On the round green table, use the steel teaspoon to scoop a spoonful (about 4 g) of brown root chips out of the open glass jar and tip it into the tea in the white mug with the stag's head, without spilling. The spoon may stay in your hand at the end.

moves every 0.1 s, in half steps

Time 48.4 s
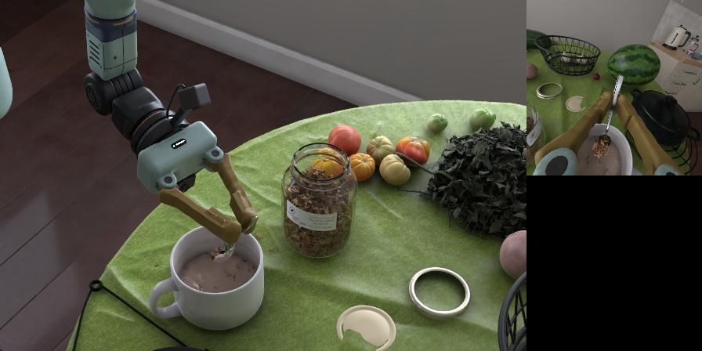C544 R496652389563524427425498434005e456586432

R483492518470512479500
R483492518470512479500
R483492518471510477500
R483492518473510478500
R483492518472512480500
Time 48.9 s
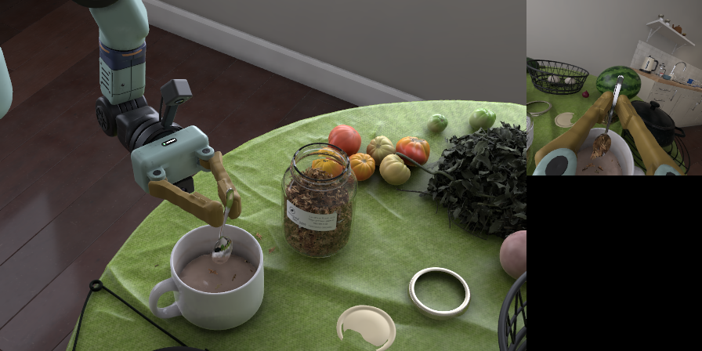C544 R491650394557492419418497443005e456603441

R483492518472512480500
R482492520470510479500
R483492518473510478500
R489496512484506487500
R495498504
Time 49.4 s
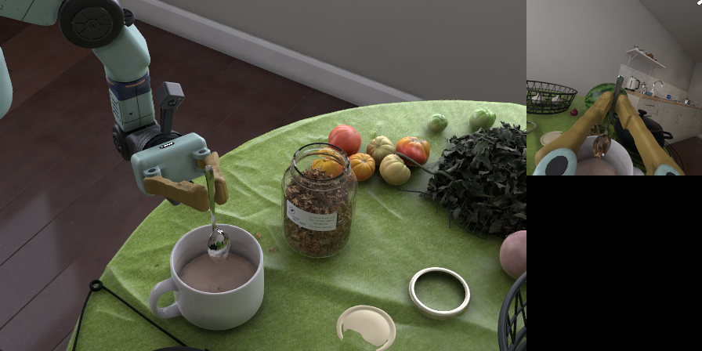C544 R487648398546465419413499451005e452618444

hold
R501500498500500500500
hold
hold
hold
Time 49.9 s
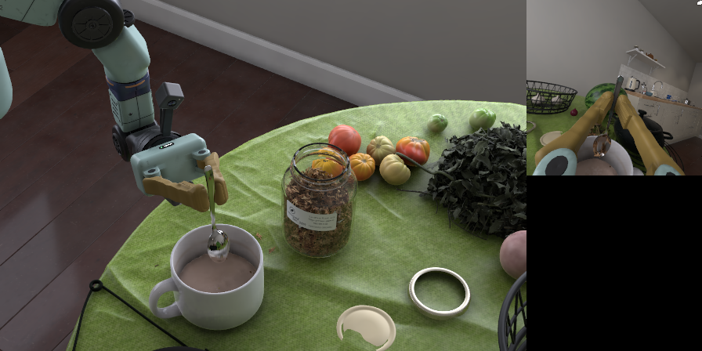C544 R487648398546465419413499451005e452618444

hold
hold
hold
hold
hold
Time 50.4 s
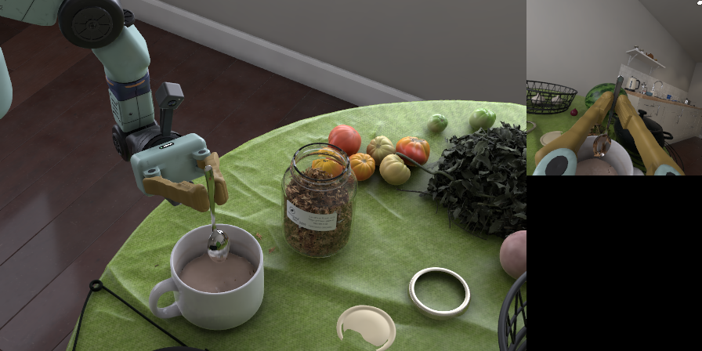C544 R487648398546465419413499451005e452618444

hold
hold
hold
hold
hold
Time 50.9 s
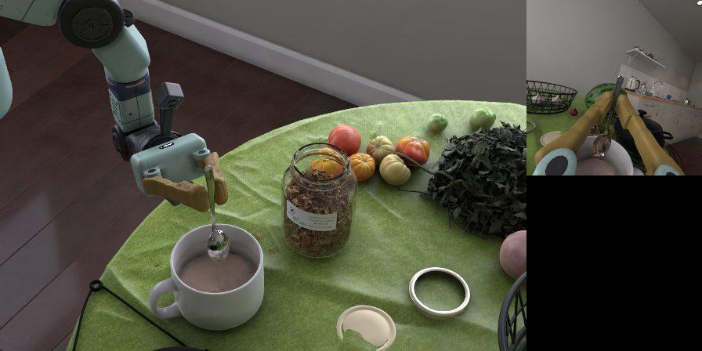C544 R487648398546465419413499451005e452618444

hold
hold
hold
hold
hold
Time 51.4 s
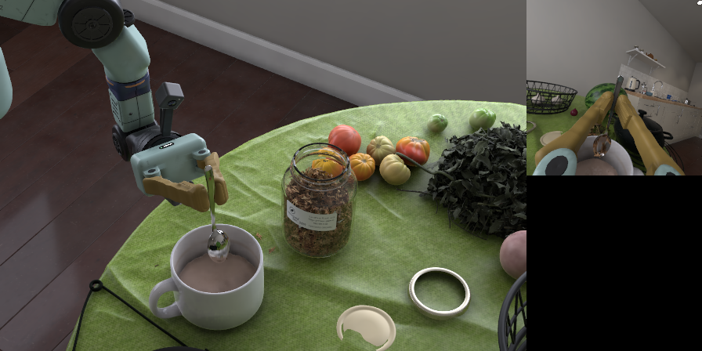C544 R487648398546465419413499451005e452618444

hold
hold
hold
hold
hold
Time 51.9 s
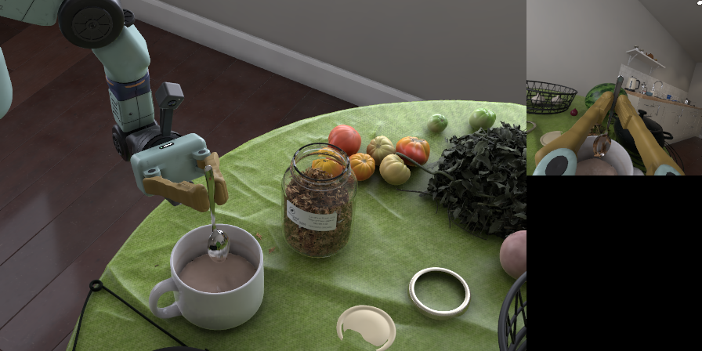C544 R487648398546465419413499451005e452618444

hold
hold
hold
hold
hold
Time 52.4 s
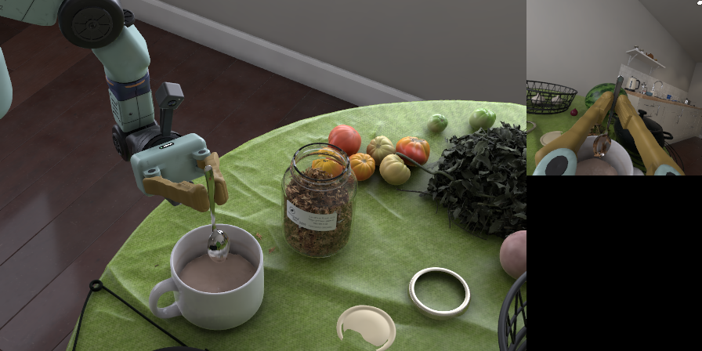C544 R487648398546465419413499451005e452618444

hold
hold
hold
hold
hold
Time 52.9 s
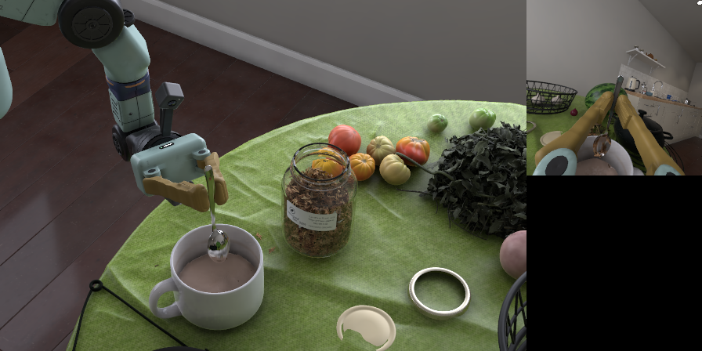C544 R487648398546465419413499451005e452618444

hold
hold
hold
hold
hold
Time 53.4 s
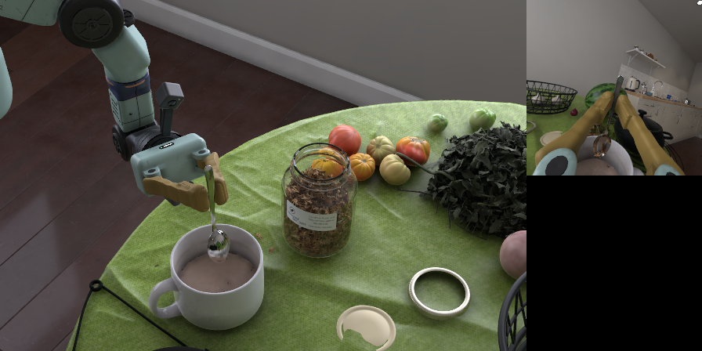C544 R487648398546465419413499451005e452618444

hold
hold
hold
hold
hold
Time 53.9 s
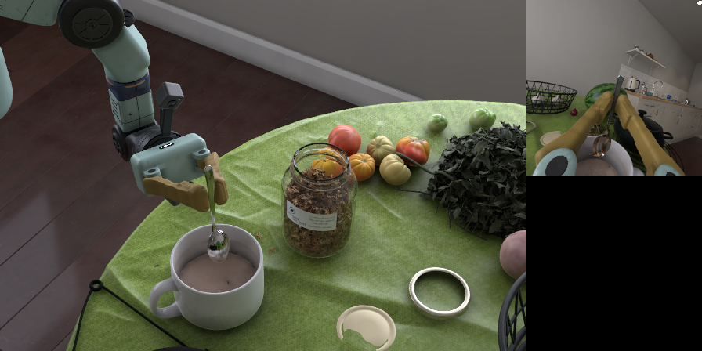C544 R487648398546465419413499451005e452618444

hold
hold
hold
hold
hold
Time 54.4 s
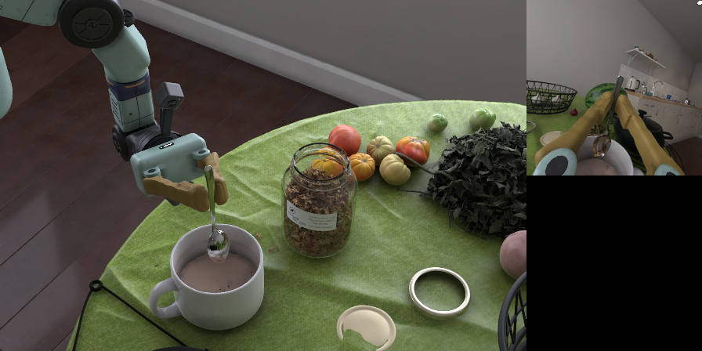C544 R487648398546465419413499451005e452618444

hold
hold
hold
hold
hold
